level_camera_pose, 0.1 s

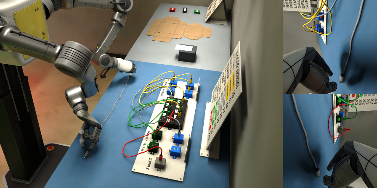R -222 884 890, -20 61 -77, 97 0 -25, 6, tips 16 34 134, 17 66 135, 7 47 80, -11 44 71. L -62 884 1514, 20 61 77, -97 0 25, 8, tips 16 -34 134, 16 -68 136, 7 -47 80, -11 -43 71. Base. Camera 926, 0 57 82, 100 -1 0
R445721472480561423597500475006t500500500i500500500m500500500r500500500 L485721629520561577403500525008t500500500i500500500m500500500r500500500 B500500500

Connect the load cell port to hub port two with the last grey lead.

R444725473479551417597500475000t500499500i500501500m500501500r500499500 L485725628522551583403500525008r500500501
